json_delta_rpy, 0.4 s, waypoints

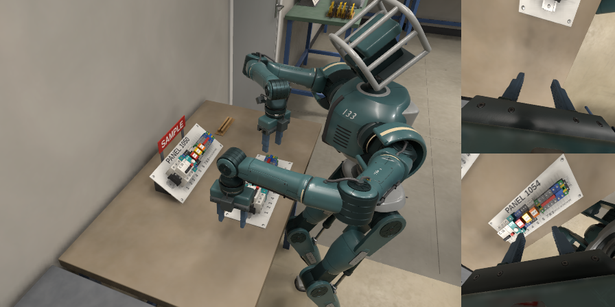R 337 -11 193, 1 0 -100, -81 -59 0, 55. L 510 262 142, -1 0 -100, -87 49 1, 55. Base. Camera 613 958 915, -11 -79 -61, -99 13 1

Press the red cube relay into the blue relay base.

{"right": {"position": {"x": -19.6, "y": -16.1, "z": 19.5}, "rotation": {"roll": 0.1, "pitch": 0.4, "yaw": 28.7}}, "left": {"position": {"x": 0.2, "y": 0.0, "z": 0.0}}}
